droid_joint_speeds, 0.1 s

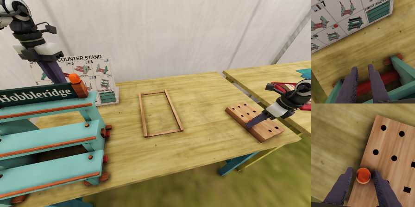R joints 80 65 -89 69 -85 70 -31, 536 -484 52, 17 11 -98, 55 -84 0, 48. L joints 113 48 -109 58 -77 98 6, 551 440 249, 0 1 -100, -4 -100 -1, 23. Torso joints 357. Base. Head 3 43. Camera 152 4 531, 72 4 -69, 5 -100 0

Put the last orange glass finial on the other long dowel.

[-0.01, -0.01, 0.00, -0.02, 0.01, -0.01, -0.02, 0.81, 0.00, 0.00, 0.00, 0.00, 0.00, 0.00, 0.00, 0.82, 0.000, 0.000, 0.000, 0.00, 0.00, 0.00]
